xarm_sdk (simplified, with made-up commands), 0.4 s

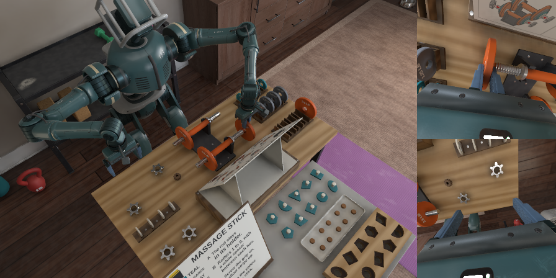R 390 -335 248, -2 0 -100, 0 -100 0, 110. L 500 220 120, 0 0 -100, 0 -100 0, 14. Base. Camera 1085 -508 1216, -46 39 -79, 67 74 -3
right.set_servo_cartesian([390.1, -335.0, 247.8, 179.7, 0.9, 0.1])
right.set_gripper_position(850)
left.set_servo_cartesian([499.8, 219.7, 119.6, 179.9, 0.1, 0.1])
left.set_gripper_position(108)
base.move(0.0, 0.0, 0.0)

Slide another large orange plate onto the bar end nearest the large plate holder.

right.set_servo_cartesian([389.4, -335.2, 247.9, 179.7, 0.9, 0.1])
left.set_servo_cartesian([499.8, 211.8, 122.6, 179.9, 0.1, 0.0])
left.set_gripper_position(0)
base.move(-0.1, 0.1, 0.0)
